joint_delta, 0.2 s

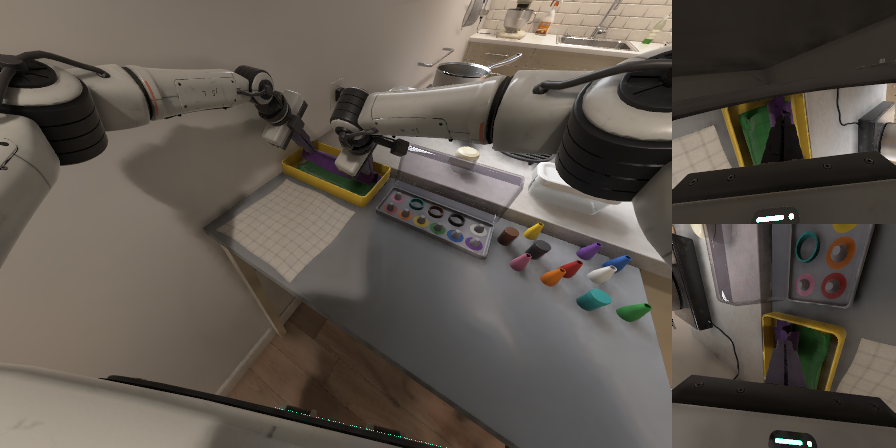R joints 104 -7 -118 58 -101 64 9, 677 22 71, 61 -12 -78, -69 42 -60, 2. L joints 101 26 -116 53 -70 42 -90, 758 205 71, 56 -22 -80, 72 -34 60, 2. Torso joints 337. Base. Head 10 48. Camera 148 14 424, 66 12 -74, 17 -98 0

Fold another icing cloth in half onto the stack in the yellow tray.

R495501508505513507497498 L503505493512498519505501 B500500500
